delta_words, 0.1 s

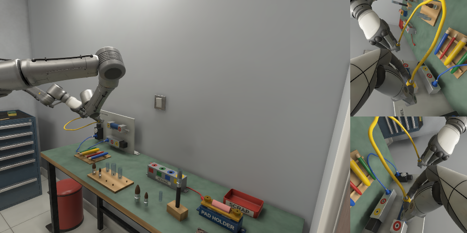R -438 329 1214, 43 75 51, -77 1 64, 2, tips 17 37 122, 19 62 124, 7 49 67, -11 47 59. L -569 328 1312, 39 74 55, -82 0 57, 2, tips 17 -37 122, 20 -62 124, 7 -48 67, -11 -48 59. Base. Camera 567, 1 22 98, 100 -6 0

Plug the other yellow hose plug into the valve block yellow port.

R right 3 down 6 away 4 close 2t502513495i502488494m500500500r500501500 L right 6 down 2 away 2 tipaway 0 close 2t501487495i501511495m500499499r500500500 B500500500
